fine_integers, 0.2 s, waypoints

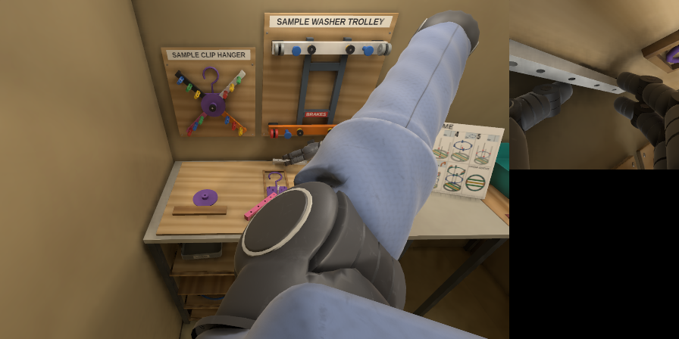R 254 -1060 867, 77 -14 -62, 37 89 26, 48, tips 0 -36 177, 15 34 178, -15 35 178. Base. Head -70 37. Camera 94 -108 1551, 27 -74 -62, -94 -34 0
25426,-106042,86695,5665,21678,874,4790,0,-3604,17690,1517,3418,17842,-1517,3454,17836,0,0,0,-12195,6501

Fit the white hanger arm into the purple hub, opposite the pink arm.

25744,-106012,86073,5686,21684,838,4657,0,-3555,17685,1517,3318,17842,-1517,3354,17836,6,2,-2,-12183,6503
